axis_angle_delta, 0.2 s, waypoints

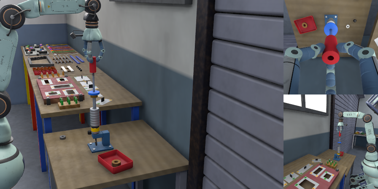R 397 -81 468, -2 0 -100, 71 71 -1, 26, tips 0 -21 146, 18 10 146, -18 10 146. Base. Camera -319 -1431 753, 57 77 -29, 80 -60 0

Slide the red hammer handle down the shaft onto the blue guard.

position: 0.0 0.0 -2.0; gripper: 1.1; thumb: 0.0 1.1 -0.5; index: -1.5 -0.8 -0.8; middle: 1.3 -0.9 -0.7
base: 0.0 0.0 0.0
